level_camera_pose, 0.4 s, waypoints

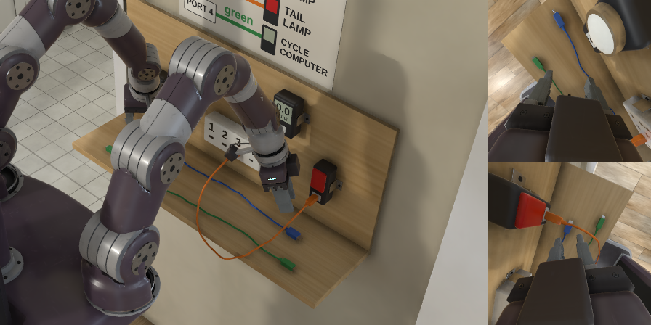R 155 1115 1200, 32 95 0, -14 4 -99, 28. L -161 1128 1458, -2 96 29, 100 0 8, 64. Base. Camera 1225, 4 65 76, 100 -6 0
R539779550532595500486504401028 L460782614498596529600500508064 B500500500

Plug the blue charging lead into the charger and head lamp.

R540786550531594487445506417031 L442787629488596526591501541090
